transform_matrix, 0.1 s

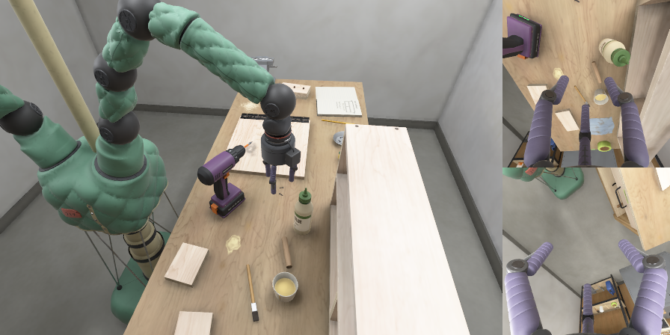R 490 70 487, 0 0 -100, 0 100 0, 102. L 114 682 242, 0 0 -100, -36 93 0, 63. Camera 666 756 812, -71 -19 -68, -20 98 -6
right matrix: -1.000 0.000 -0.002 0.490 0.000 1.000 -0.001 0.070 0.002 -0.001 -1.000 0.487; gripper: 0.102
left matrix: -0.932 -0.361 -0.003 0.114 -0.361 0.932 0.000 0.682 0.003 0.001 -1.000 0.242; gripper: 0.063

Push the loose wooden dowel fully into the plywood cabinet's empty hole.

right matrix: -1.000 -0.001 -0.001 0.490 -0.001 1.000 -0.001 0.070 0.001 -0.001 -1.000 0.487
left matrix: -0.832 -0.555 0.005 0.127 -0.555 0.832 -0.003 0.691 -0.002 -0.005 -1.000 0.214
